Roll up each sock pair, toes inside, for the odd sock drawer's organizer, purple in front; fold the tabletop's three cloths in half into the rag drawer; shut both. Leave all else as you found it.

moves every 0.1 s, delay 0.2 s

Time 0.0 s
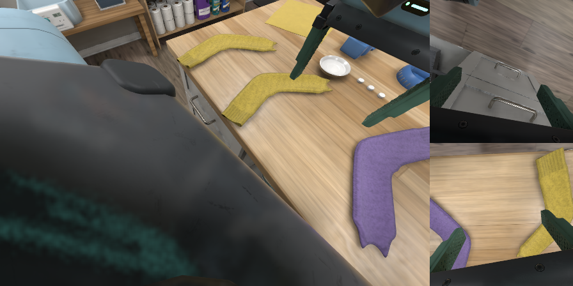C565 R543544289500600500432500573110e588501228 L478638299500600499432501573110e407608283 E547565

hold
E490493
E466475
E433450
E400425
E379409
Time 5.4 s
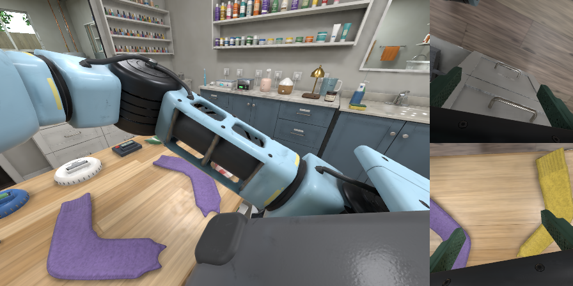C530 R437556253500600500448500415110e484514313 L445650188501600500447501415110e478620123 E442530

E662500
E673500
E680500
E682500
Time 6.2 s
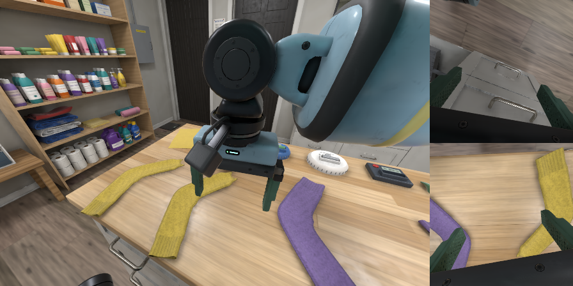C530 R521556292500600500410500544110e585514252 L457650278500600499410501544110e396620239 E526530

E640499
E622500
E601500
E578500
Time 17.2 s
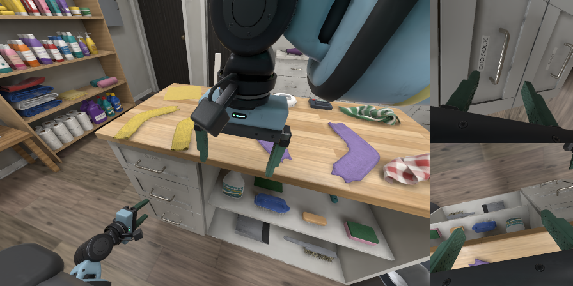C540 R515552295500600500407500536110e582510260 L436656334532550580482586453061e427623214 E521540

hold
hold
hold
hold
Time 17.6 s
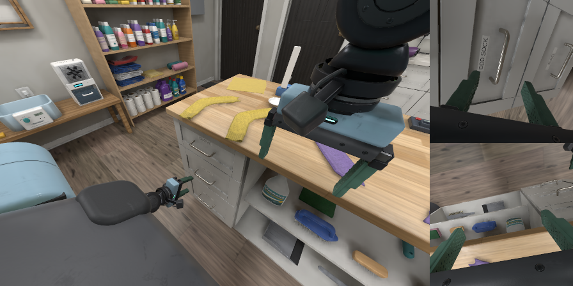C542 R535551288500600500422500563110e588509234 L472655349555550567468586461061e426623237 E539542

hold
hold
L504503504500500500494
L508508510500500500483
L515515518
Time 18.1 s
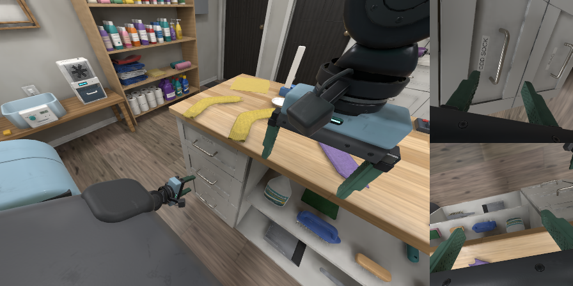C542 R536551288500600500423500564110e588509233 L474655350556550566468586462060e427623239 E540542

L520519524500500500492
L520519525
L518518522
L514514518
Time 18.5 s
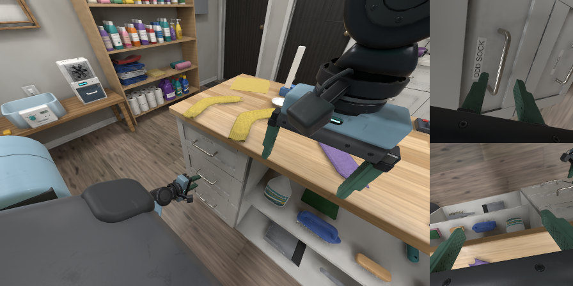C542 R536551288500600500423500564110e588509233 L481663359556550566468587462038e432625249 E540542

L512511514
L509507509
L505504506
L502502503
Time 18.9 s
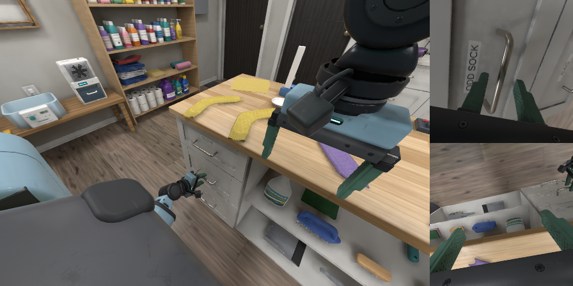C542 R536551288500600500423500564110e588509233 L486668365556550566468587462038e435626255 E540542

hold
hold
hold
L500500500500500500463
hold
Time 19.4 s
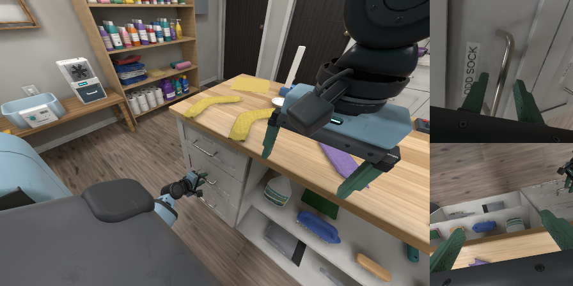C542 R536551288500600500423500564110e588509233 L487668366556550566468586462038e437626257 E540542

hold
hold
hold
hold
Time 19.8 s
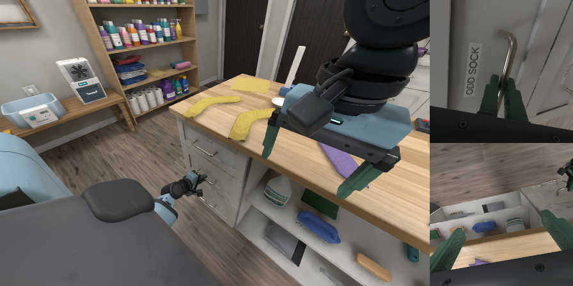C542 R536551288500600500423500564110e588509233 L488668366556550566468587462010e437626258 E540542

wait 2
L497502497e503500496
L496502495e501500494
L492501491
L489501487
L485501482
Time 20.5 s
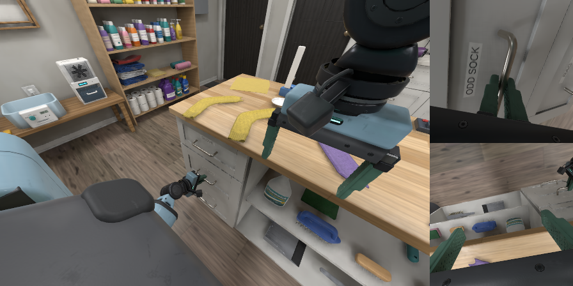C542 R536551288500600500423500564110e588509233 L487668365556550566468587462010e436626255 E540542

L482501479
L480501476
L479501475
L479501474
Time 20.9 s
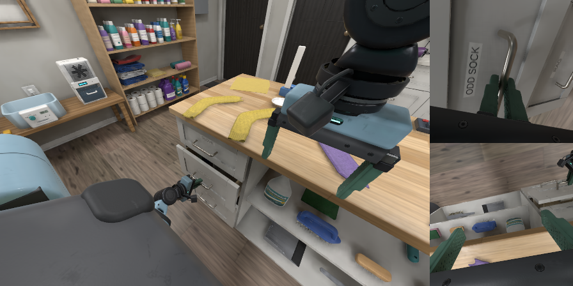C542 R536551288500600500423500564110e588509233 L480668357556550566468587462010e430625247 E540542

L479501474
L479501474
L480501474
L480501474
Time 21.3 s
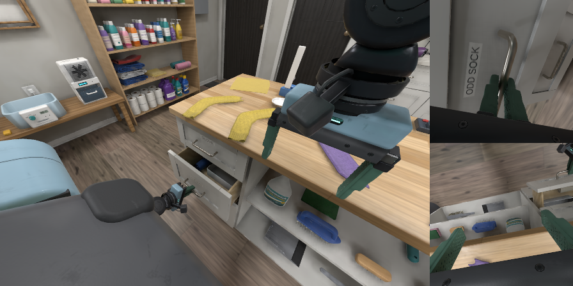C542 R536551288500600500423500564110e588509233 L471668347556550567468587462010e421621237 E540542

L480501473
L480501473
L481501473
L482501474e484485481
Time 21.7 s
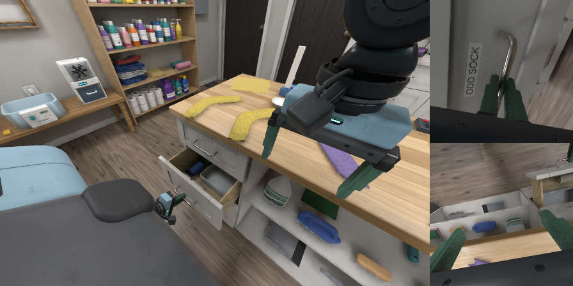C542 R536551288500600500423500564110e588509233 L462668336556550567468587462010e412615228 E540542

L483502476e486485482
L488502481
L493502486
L498502492
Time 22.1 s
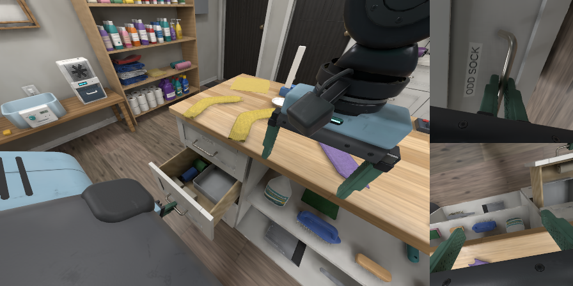C542 R536551288500600500423500564110e588509233 L454668328555550567468587462010e407611222 E540542

hold
hold
L499501495
L496501492
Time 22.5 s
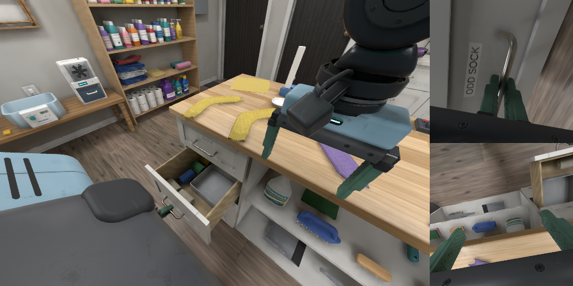C542 R536551288500600500423500564110e588509233 L452668325555550567468587462010e405609220 E540542

L491501488
L487501485
L484501483
L483501482
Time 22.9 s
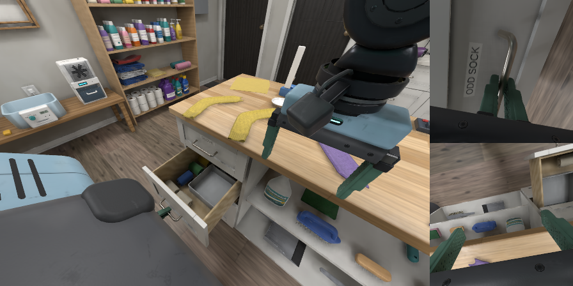C542 R536551288500600500423500564110e588509233 L448668321555550567468587462010e403606218 E540542

L482501481
L481501481
L482501481
L482501481
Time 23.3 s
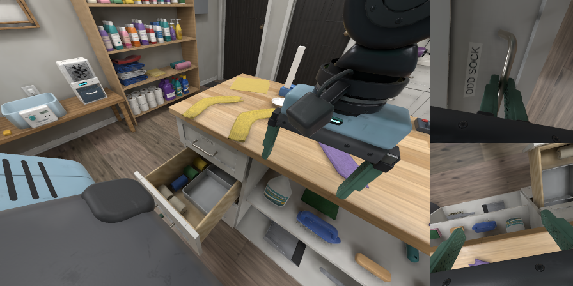C542 R536551288500600500423500564110e588509233 L442667314556550567468587462010e402602213 E540542

L482501482
L483501484e499490490
L487501488e494491494
L490501492e493493497
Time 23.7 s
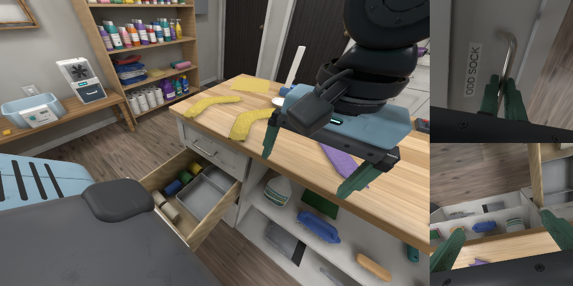C542 R536551288500600500423500564110e588509233 L435667305556550566468587462010e403597206 E540542

Le495496499
L496501499
hold
hold
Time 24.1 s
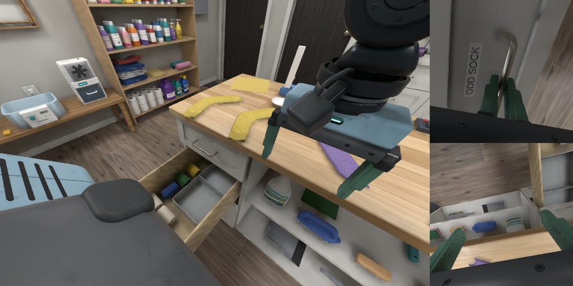C542 R536551288500600500423500564110e588509233 L433667303556550566468587461010e402595205 E540542

L495501497500500501504
L493501495
L491501492e499495496
L490501491e497493496
L491501491e496493497
L493501493e495494498
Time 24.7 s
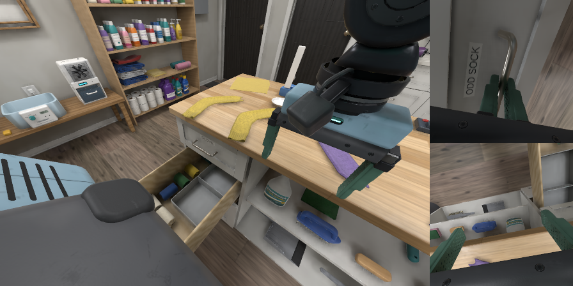C542 R536551288500600500423500564110e588509233 L431667301556550566468587462010e402594203 E540542

L495501496e496496499
Le498498499
hold
hold
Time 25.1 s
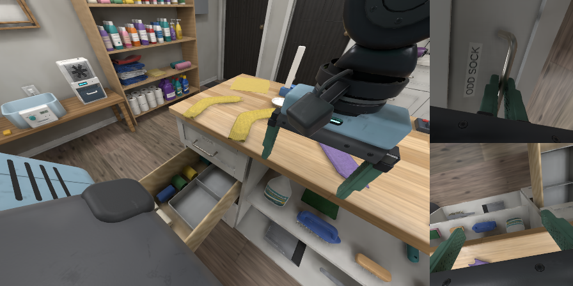C542 R536551288500600500423500564110e588509233 L429667298556550566468587461010e400592202 E540542

L496501497
L494501494
L491501491e500495496
L491501490e498493496
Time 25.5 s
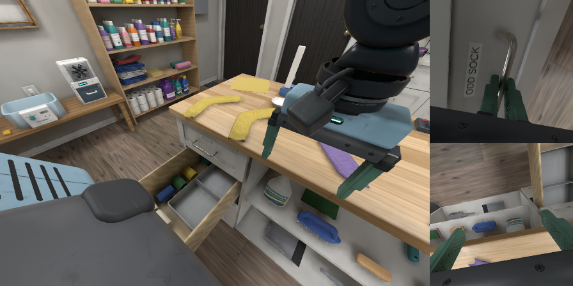C542 R536551288500600500423500564110e588509233 L428667297556550566468587461010e401591202 E540542

L491501491e496493497
L493501493e496494498
Le497497499
L497501498
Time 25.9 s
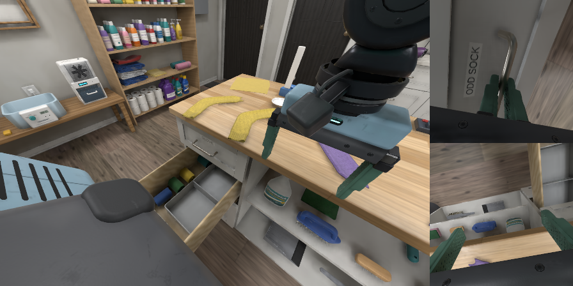C542 R536551288500600500423500564110e588509233 L425667294556550566468587462010e400590201 E540542

hold
hold
L497501497e498497500
L494501494e497495499
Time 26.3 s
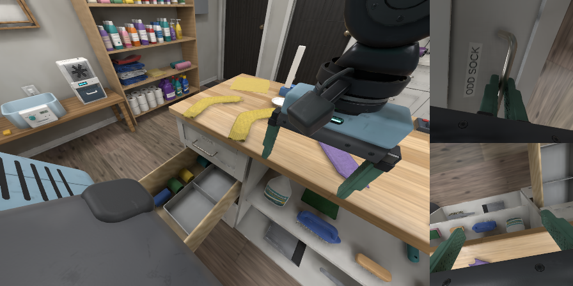C542 R536551288500600500423500564110e588509233 L425667293556550566468587461010e399589200 E540542

L492501491e499495497
L491501491e501496496
L492501491e499496497
L493501493e497495498
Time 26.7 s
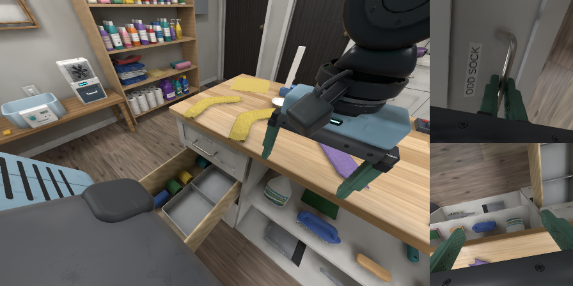C542 R536551288500600500423500564110e588509233 L422667291556550566468587462010e399587199 E540542

L496501495e498497499
L498501498e499499500
hold
hold
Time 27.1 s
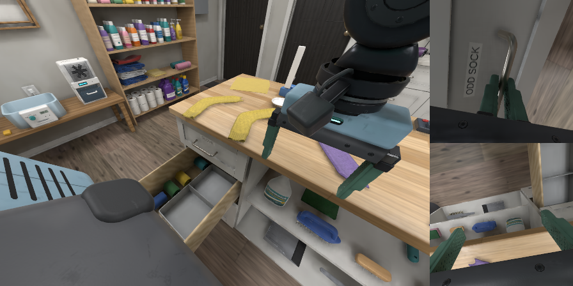C542 R536551288500600500423500564110e588509233 L421667289556550566468587461010e398586199 E540542

L498500499500500500510
L497499497500500500529
L494496494e496492497
L492492490500500501525e495487495
L488484487e497483491
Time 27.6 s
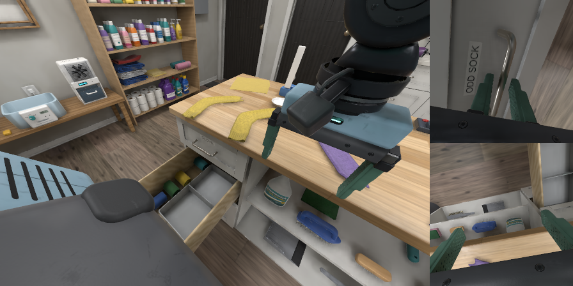C542 R536551288500600500423500564110e588509233 L419666287556550566468587461038e398584198 E540542

L485475486e498477487
L487466492e494474490
L490459500e490469492
L493455506e489469495
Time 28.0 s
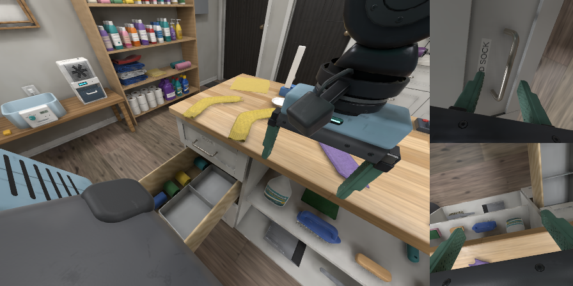C542 R536551288500600500423500564110e588509233 L414656283555551566467586461049e396574193 E540542

L495453510e488467497
L498455513
L501459516
L509466523
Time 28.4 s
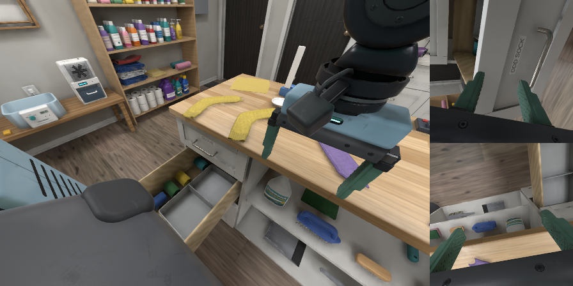C542 R536551288500600500423500564110e588509233 L411637287555551566467586461049e390560192 E540542

L517473529
L523480534e470492529
L525484536e465493538
L526486536e463492546
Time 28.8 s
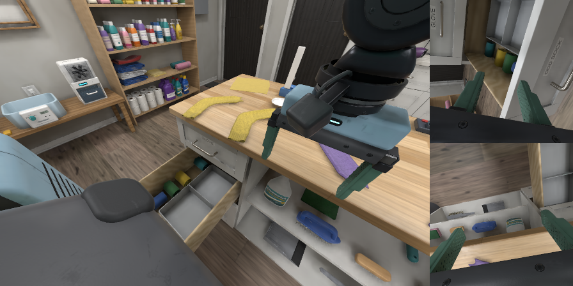C542 R536552288500600500423500564110e588509233 L416625297555551566467586461049e384554196 E540542

L525487533500500499500e465491554
L519490525
L512493516
L505497508
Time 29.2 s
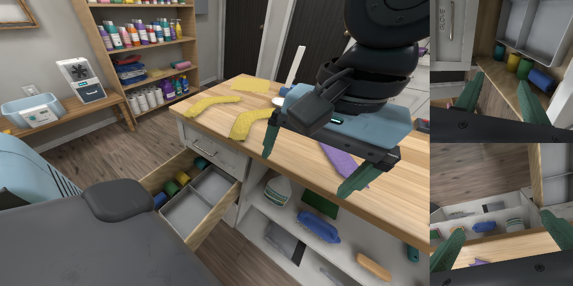C542 R536551288500600500423500564110e588509233 L428619313556550566468586461049e366549221 E540542

L502499503501500500500
L500500500
hold
hold
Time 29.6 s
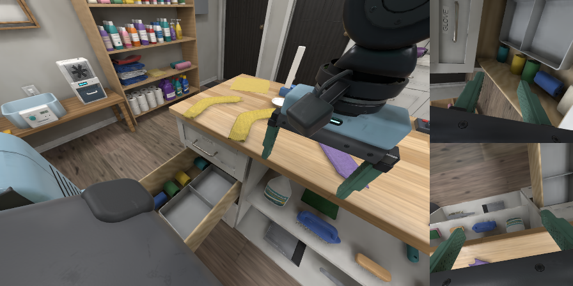C542 R536551288500600500423500564110e588509233 L429618315556550566468587462049e364549224 E540542

R500497500e500502502 L500497500
R500492500e501503503 L500492500e498493501
R499486500e500500504 L500486500e498487501
R499481499e499495503 L500482500e496483502
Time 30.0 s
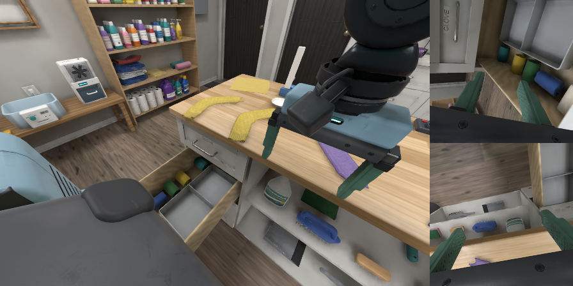C542 R536551288500600500423500564110e589511234 L429618315556550567468587462049e364549224 E540542

R500477499e498490502 L500478500e495478503
R500474500e497487502 L500474500e495474504
R500473500e496486502 L500473501e494473506
R500476500e497485502 L501476501e494475506
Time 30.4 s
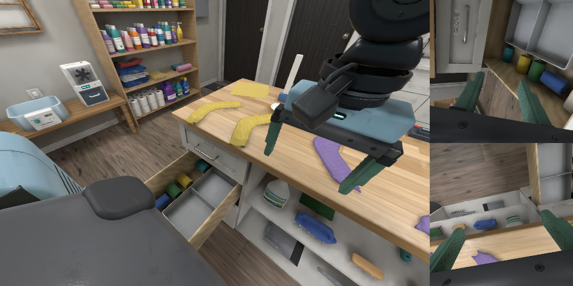C542 R537550290500600501423500564110e589516237 L431617317556550567468587462049e364548227 E540542

R500479500e497485500 L501479500e495478505
R500481500501500499500e498485500 L500481500e496480503
R500480500e497484500 L500480500501500500500e496481502
R500478500500500500500e497483500 L500478500e494475508
